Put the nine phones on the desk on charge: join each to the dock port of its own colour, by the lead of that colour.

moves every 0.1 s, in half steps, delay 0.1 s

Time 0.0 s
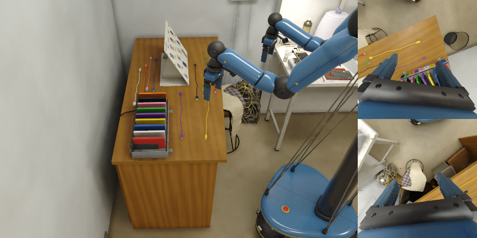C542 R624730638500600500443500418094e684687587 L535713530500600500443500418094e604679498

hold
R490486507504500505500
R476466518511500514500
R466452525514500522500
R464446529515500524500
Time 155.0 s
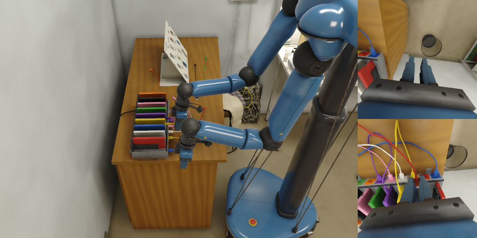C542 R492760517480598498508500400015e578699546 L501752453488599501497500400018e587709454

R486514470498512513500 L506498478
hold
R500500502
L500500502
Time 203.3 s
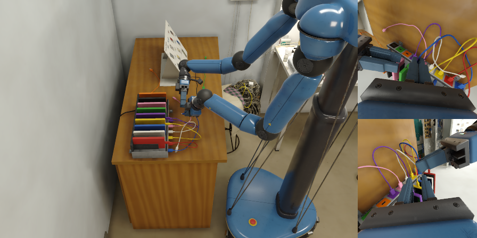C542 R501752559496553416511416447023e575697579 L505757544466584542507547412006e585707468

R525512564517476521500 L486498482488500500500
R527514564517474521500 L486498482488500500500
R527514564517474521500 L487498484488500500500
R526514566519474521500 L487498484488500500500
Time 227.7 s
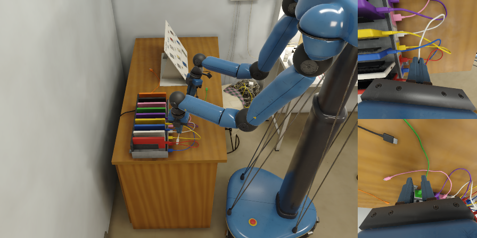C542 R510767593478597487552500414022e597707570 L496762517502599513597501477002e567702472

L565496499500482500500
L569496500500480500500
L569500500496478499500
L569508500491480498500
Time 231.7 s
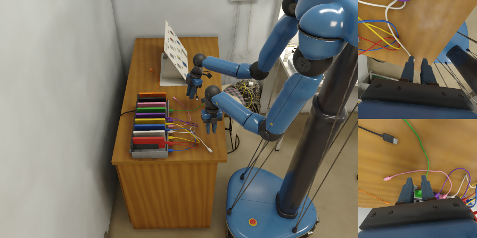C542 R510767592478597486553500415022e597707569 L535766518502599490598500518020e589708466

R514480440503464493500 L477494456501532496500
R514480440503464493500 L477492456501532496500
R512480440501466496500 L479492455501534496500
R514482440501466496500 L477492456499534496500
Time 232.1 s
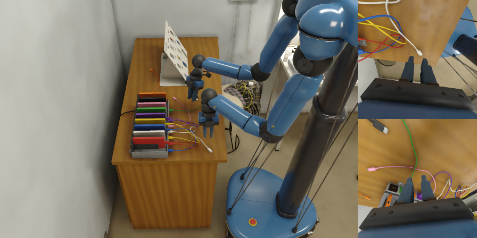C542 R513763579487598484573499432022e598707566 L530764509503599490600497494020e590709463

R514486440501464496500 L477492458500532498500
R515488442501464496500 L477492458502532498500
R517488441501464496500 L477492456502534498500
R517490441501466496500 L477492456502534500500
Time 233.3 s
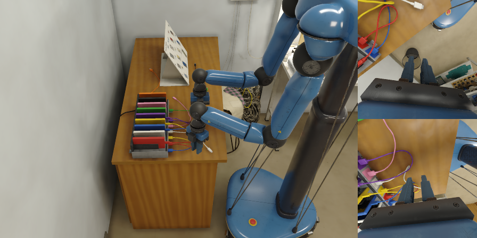C542 R524761540505599487600496507022e600708558 L515759480499600493567496426020e591709458

R520510447500464500500 L481490455500532502500
R519508445500466502500 L479490455502534502500
R521508445500466502500 L481490455500534502500
R523508444500464502500 L481490455501534504500
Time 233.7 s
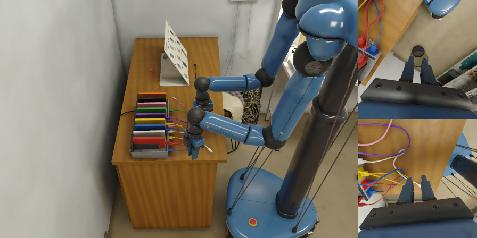C542 R528763528507599489594497533022e601708556 L510757470496600495546498411020e590709456

R521506445500464502500 L481490455501534504500
R522506447500466502500 L481490455501534504500
R522506447500466502500 L481488455501534504500
R524506446501464504500 L481488457499534506500
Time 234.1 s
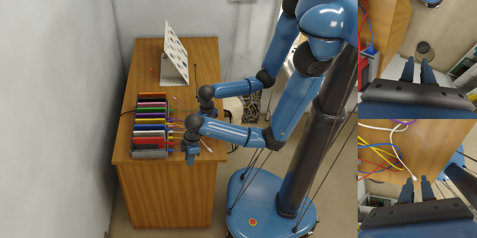C542 R533765516508599492582498557022e601708553 L506754460492600498521499402020e589709455

R524506446499464504500 L483488457499534506500
R523506450498468502500 L485490458499532506500
R512502469498480502500 L491494475499520504500
L496498493
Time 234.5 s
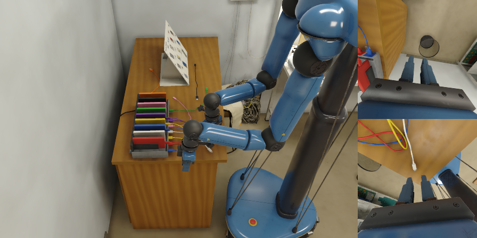C542 R538766505507600495565499576022e602708550 L502752451487599500497500400020e588709454

hold
hold
hold
hold
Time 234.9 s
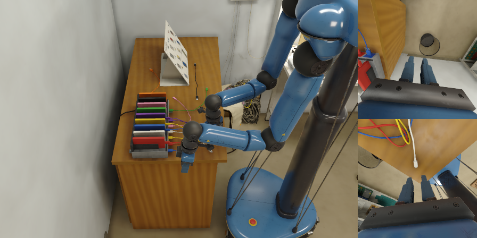C542 R538766505507600494564500577022e602708551 L502752450487599500496499400020e588709454

hold
R500498498
hold
hold
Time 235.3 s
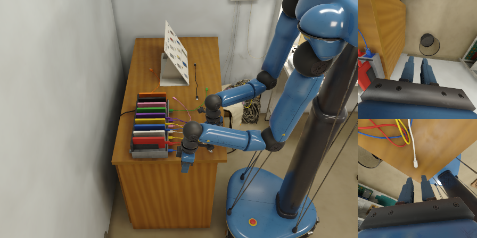C542 R538766504507600494564500577022e601708550 L502752450487599500496499400020e588709454

hold
R500532500502506502500
R500562498502510502500
R500568498502510502500
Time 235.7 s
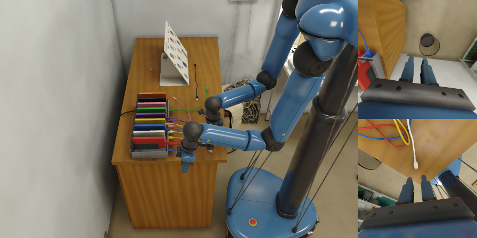C542 R538773504506600495567499574022e601708550 L502752450487599500496499400020e588709454

R500560498503510504500
R500550500
R500538500500504502500
R500526500
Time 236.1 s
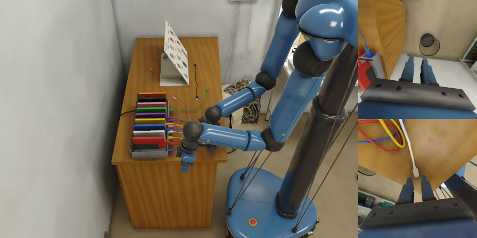C542 R537784504505600496571499570022e600707549 L502752450487599500496499400020e588709454

R500518500
R500510500
R500502500
hold
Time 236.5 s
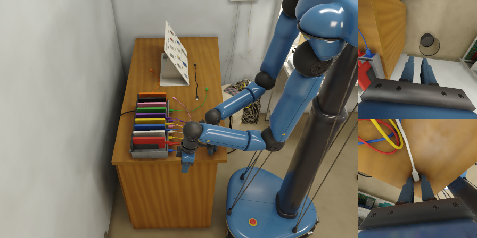C542 R537787504504600496571500570022e600707549 L502752450487599500496499400020e588709454

R502498502500500500478
hold
R500500500
hold
hold
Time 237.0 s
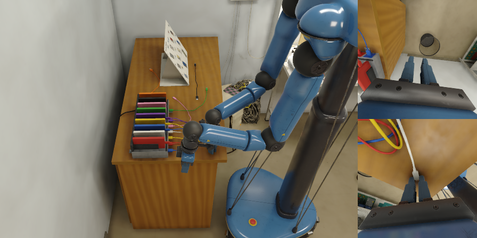C542 R538787504504600496571500570011e600707549 L502752450487599500496499400020e588709454

R498490500
R495478503
R493468506
R495464507
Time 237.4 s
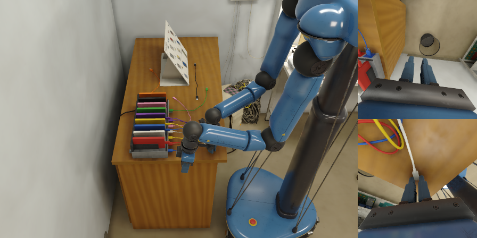C542 R537783505504600496571500570011e600707549 L502752450487599500496499400020e588709454

R497474505
hold
hold
hold
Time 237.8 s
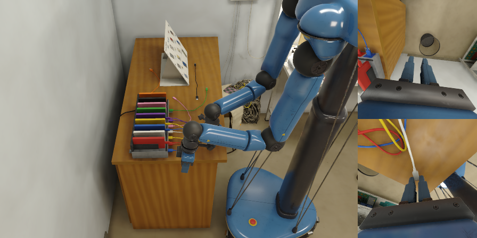C542 R536779505504600496571500570011e600707550 L502752450487599500496499400020e588709454

R498492498493514497500 L500500510504502499497
R495482497489528494500 L502498520506504501500
R495480497486534493500 L503498524506504501500
R493480495486534493500 L501498526508504500500
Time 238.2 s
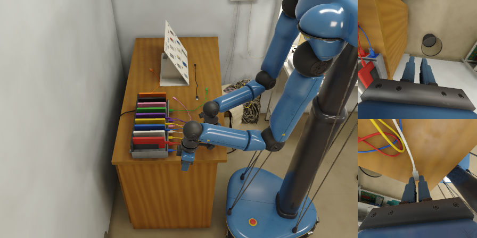C542 R535776505506599488582502557011e601708551 L502752454487599504494503400017e588709454

R493482495486534493500 L501500526508506500500
R491482496484534493500 L501500524506506501500
R489482498484534493500 L501500524506504501500
R489482498486534493500 L501498524508504500500
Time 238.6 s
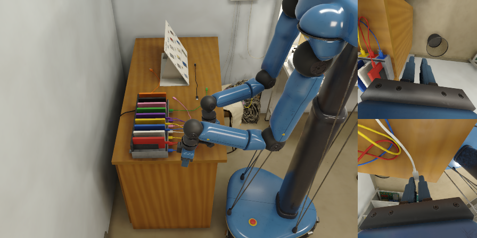C542 R533772504507597475594502534011e601708553 L502752459487599509490508401017e589709454

R489484496486534493500 L503498524508506500500
R487486497486534493500 L503498524506506501500
R485486499486534493500 L501498524506504501500
R486486501486534493500 L501498524508504500500
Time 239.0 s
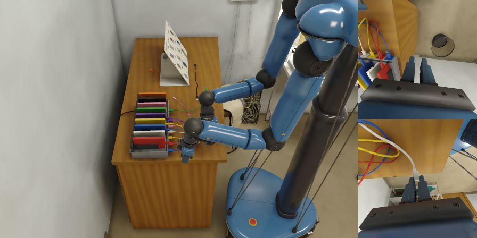C542 R530769503505593464600498508011e602708554 L503752465487598515486514402017e589709454

R486486501486534493500 L501498524508504500500
R486486501486532493500 L503498524506504501500
R486484501484532493500 L503498524507506503500
R484486501484534493500 L503498524509506502500
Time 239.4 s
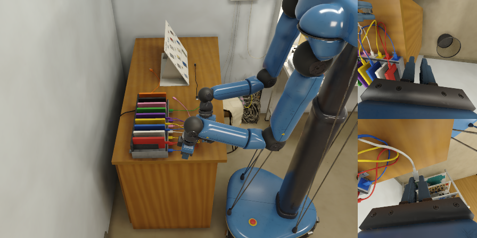C542 R527766504499588453598492483011e604709556 L503751470487597521483519403017e589709455

R484488503486534491500 L503498524508504500500
R484486503484532491500 L501498524508504500500
R484486503484532493500 L501498524506504501500
R484486503484534493500 L503496524506504501500
